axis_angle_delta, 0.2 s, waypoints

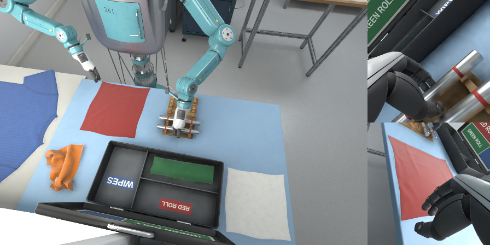R 293 -145 908, 2 2 -100, 71 71 2, 24, tips 15 27 125, 21 66 125, 4 66 125. L 516 329 883, 0 0 -100, -100 2 0, 31, tips 15 -24 124, 21 -69 125, 4 -69 125. Base. Camera 894 385 1683, -46 -4 -89, -14 99 3

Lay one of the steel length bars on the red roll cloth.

right position: 0.0 0.0 0.0; gripper: 2.4; thumb: 0.1 0.0 0.0; index: 0.0 0.0 0.0; middle: 0.0 0.0 0.0
left position: 0.1 0.1 0.0; gripper: 3.1; thumb: 0.0 0.0 0.0; index: 0.0 0.0 0.0; middle: 0.0 0.0 0.0
base: 0.0 0.0 0.0
